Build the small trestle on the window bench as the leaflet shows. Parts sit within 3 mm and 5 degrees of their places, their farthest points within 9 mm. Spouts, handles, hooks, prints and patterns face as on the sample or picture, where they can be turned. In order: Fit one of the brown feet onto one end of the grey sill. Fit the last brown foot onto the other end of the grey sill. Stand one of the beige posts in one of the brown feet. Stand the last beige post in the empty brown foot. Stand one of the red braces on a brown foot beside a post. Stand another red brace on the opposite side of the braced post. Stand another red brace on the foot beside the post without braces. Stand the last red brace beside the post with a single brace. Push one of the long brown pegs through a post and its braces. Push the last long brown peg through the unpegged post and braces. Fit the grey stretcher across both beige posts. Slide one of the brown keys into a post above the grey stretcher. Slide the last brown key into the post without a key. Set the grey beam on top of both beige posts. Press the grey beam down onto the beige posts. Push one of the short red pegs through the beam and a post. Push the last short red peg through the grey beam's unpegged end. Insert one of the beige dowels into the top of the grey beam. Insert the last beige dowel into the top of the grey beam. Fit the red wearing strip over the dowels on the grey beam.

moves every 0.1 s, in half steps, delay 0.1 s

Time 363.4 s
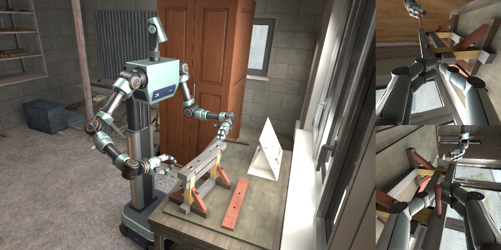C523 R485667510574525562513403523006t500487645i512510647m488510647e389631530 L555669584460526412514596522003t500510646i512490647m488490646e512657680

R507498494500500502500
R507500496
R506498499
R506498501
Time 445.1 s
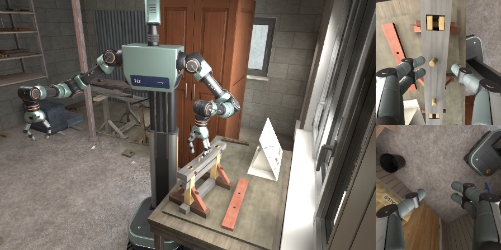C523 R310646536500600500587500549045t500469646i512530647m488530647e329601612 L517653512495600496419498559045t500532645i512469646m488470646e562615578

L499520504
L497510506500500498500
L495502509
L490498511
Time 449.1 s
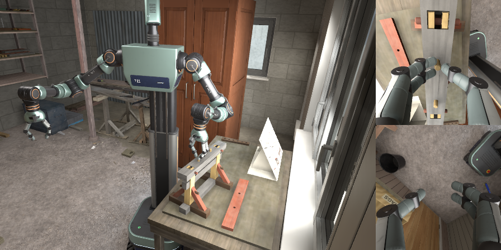C523 R310646536500600500587500549045t500469646i512530647m488530647e329601612 L517655512500600500419500558007t500514645i512491647m488490647e555621578

Li500505500m500506500
Lt500497499i500502499m500502499
Lt500496499m500501499
Li500500499
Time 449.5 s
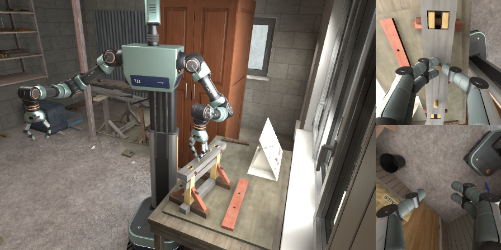C523 R310646536500600500587500549045t500469646i512530647m488530647e329601612 L517655512500600500419500558003t500513645i512494646m488494647e555621578

Lm500501499
Li500501500
hold
L502498502
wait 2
L504500503
L506500503
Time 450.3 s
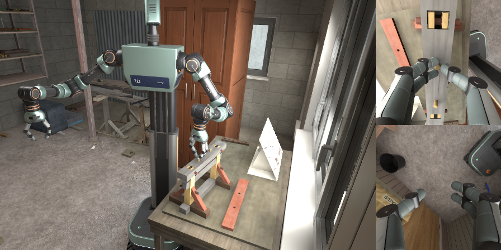C523 R310646536500600500587500549045t500469646i512530647m488530647e329601612 L517655512500600500419500559002t500512645i512494647m488493646e555620578

L506504503
L504506503
hold
hold
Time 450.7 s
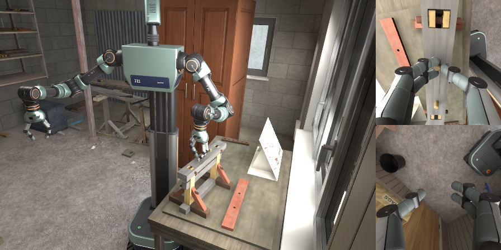C523 R310646536500600500587500549045t500469646i512530647m488530647e329601612 L518656512500600500419500558001t500512645i512494647m488494646e556620578

hold
Lt500499500i500500499m500499500
L502498502t500502500i500495500m500495501
Lt500506501i500490501m500490501
L502496502t500507501i500489501m500490501
L502484502t500505500i500492500
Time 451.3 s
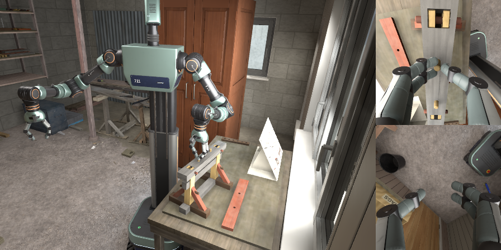C523 R310646536500600500587500549045t500469646i512530647m488530647e329601612 L518656512500600500419500558011t500516645i512488647m488487647e556620578

L502472500t500495500i500504500m500504500
L504476501503500507500t500494500i500506500
L506486499510500514500
L509494497515500521500t500497499i500503499m500503499
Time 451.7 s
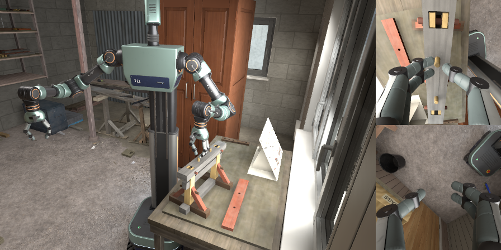C523 R309646536500600500587500549045t500469646i512530647m488530647e329601612 L518652512497600502419497559008t500513646i512488647m488488647e561615575

L509496495518500525500t500491496i500507497m500507497
L509498497518500527500t500498500i500501500m500501500
L509496497518500527500t500501501
L509496497520500527500
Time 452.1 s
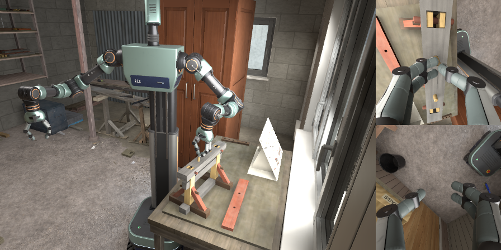C523 R310646536500600500587500549045t500469646i512530647m488530647e329601612 L519651511479597515422474557000t500508644i512492646m488492646e569607571

L509496495518500527500
L507496497518500527500
L507498497516500525500
L506498499513500520500
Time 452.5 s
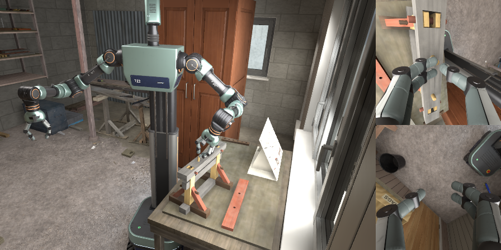C523 R310646536500600500587500549045t500469646i512530647m488530647e329601612 L520651510461587529429451551003t500511645i512490647m488491647e569605568

L504498501508500513500
L502498500505500507500
hold
hold
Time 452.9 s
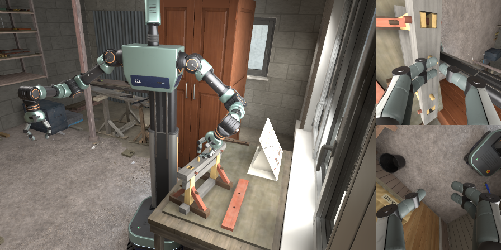C523 R310646536500600500587500549045t500469646i512530647m488530647e329601612 L521650510453582534434442548003t500511645i512490647m488491647e569606567

L501510504
L499520504
L500520502
L500514502
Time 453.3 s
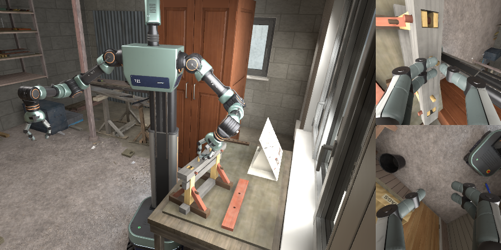C523 R310646536500600500587500549045t500469646i512530647m488530647e329601612 L521653510453582534434442548003t500511645i512490647m488491647e567608567

L502512502
L502512502
L502512500
L504514501
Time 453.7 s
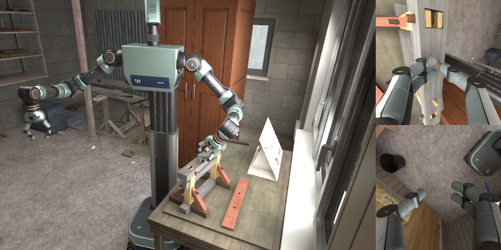C523 R310646536500600500587500549045t500469646i512530647m488530647e329601612 L521656510453582534434442548004t500512646i512490647m488491647e566609568

L504516501
L502518500t500498500
L502520500t500497499
L504520501t500496499
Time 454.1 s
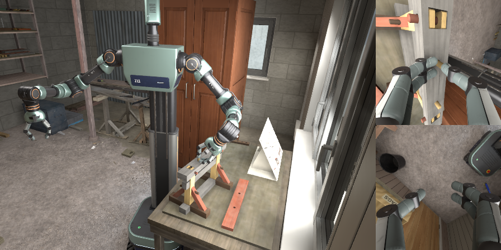C523 R309646536500600500587500549045t500469646i512530647m488530647e329601612 L521658509453581534434442548007t500514646i512490647m488491647e564610567

L504518503t500494499
Lt500492499
Lt500491498m500498500
Lt500490498
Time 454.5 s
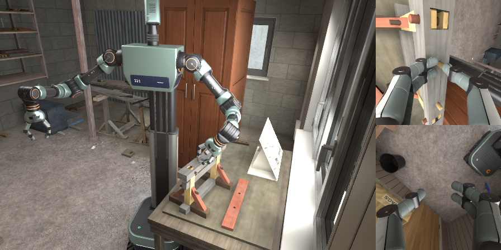C523 R309646537500600500587500549045t500469646i512530647m488530647e329601612 L521659509453581534435442548007t500516646i512491646m488491646e564611567

L504514503
L502502502t500489498m500499501
L502486502500500500500t500488497
L502468502
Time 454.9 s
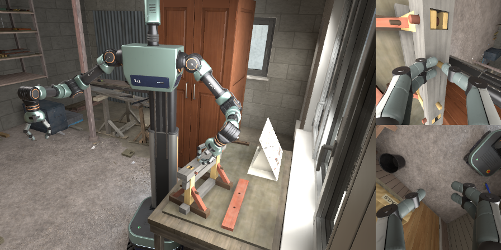C523 R309646536500600500587500549045t500469646i512530647m488530647e329601612 L521658509453581534435442548004t500511646i512490647m488490647e565610567

L506454503498500498500
L522466503495498493500t500503501
L540494504492494489500t500509502i500497500m500498500
L560520503489492482500t500517502i500489500m500490500
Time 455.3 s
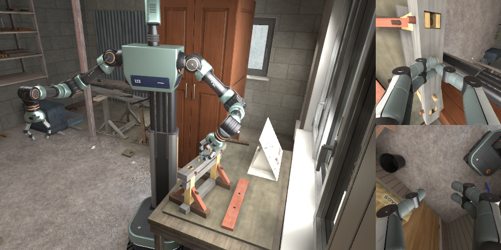C523 R310646536500600500587500549045t500469646i512530647m488530647e329601613 L524652509455583532432445549000t500506644i512490647m488490647e572602568

L575540499487492476500t500523501i500481500m500482500
L583556497486490474500t500526500i500475500m500475500
L579564498486490476500t500527500i500473500m500473500
L573570499487490478500t500519499
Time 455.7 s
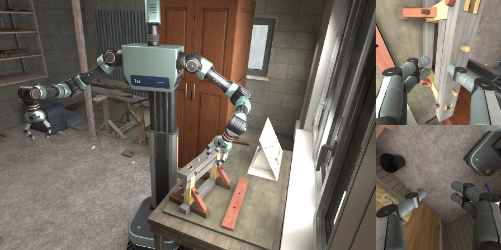C523 R310646536500600500587500549045t500469646i512530647m488530647e329601612 L540661508468593521421462548046t500532646i512469647m488470647e578595573

L569574498487490478500m500489499
L565576500487492478500
L561580501487492478500t500501500
L559584501489492480500m500499500
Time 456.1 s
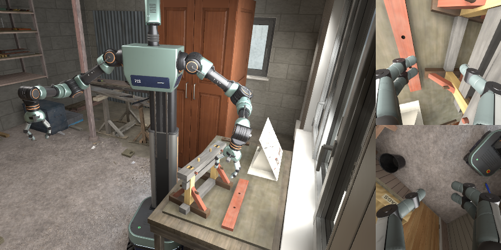C523 R310646536500600500587500549045t500469646i512530647m488530647e329601612 L555678507482598511413479545075t500547645i512455647m488455647e576599577

L557586501489494482500
L553584498491494482500
L547580499491494482500
L535564499492496487500
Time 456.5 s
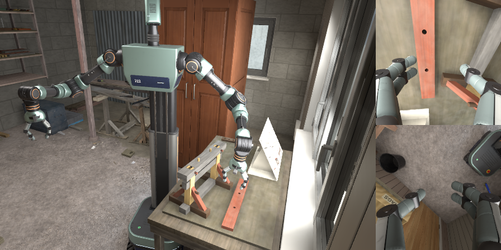C523 R310646536500600500587500549045t500469646i512530647m488530647e329601612 L567697506495600503409494541076t500547645i512455647m488454647e568609578

L522542499493496491500
L512522502497498495500
L504506503
hold
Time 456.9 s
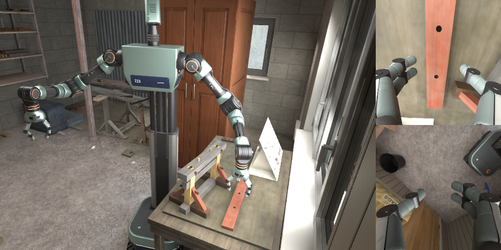C523 R310646536500600500587500549045t500469646i512530647m488530647e329601612 L572705506500600500408500540076t500547645i512455647m488454647e565612578

hold
hold
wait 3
L500514500
L500530500
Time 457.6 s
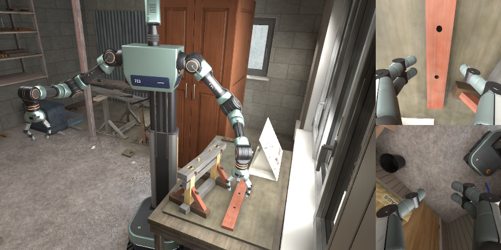C523 R310646536500600500587500549045t500469646i512530647m488530647e329601612 L572706506500600500408500540076t500547645i512455647m488454647e564613578

L500538500
L500538500
L500536502
L502530502t500496500i500504500m500504500
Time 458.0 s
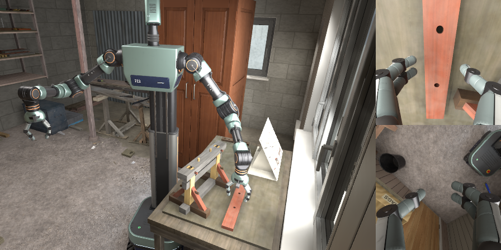C523 R310646536500600500587500549045t500469646i512530647m488530647e329601612 L572715506500600500408500540076t500547645i512455647m488454647e559617574

L502526502t500495500i500505500m500505500
L502522502t500495500i500505500m500505500
L500514502t500495500i500505500m500505500
Lt500495500i500505500m500505500
